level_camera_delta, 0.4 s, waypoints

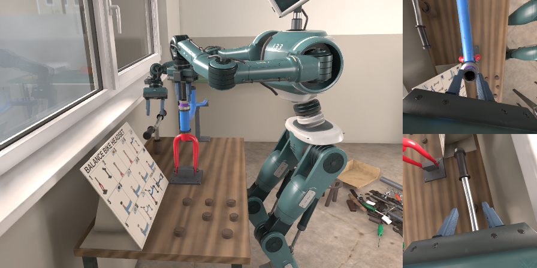R -233 453 1561, -4 89 -46, -100 1 10, 56. L -76 320 1298, 1 100 3, 90 0 -43, 31. Base. Camera 662, -1 34 94, 100 2 0

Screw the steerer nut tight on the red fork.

R500500500 L501500500500555501469 B500500500
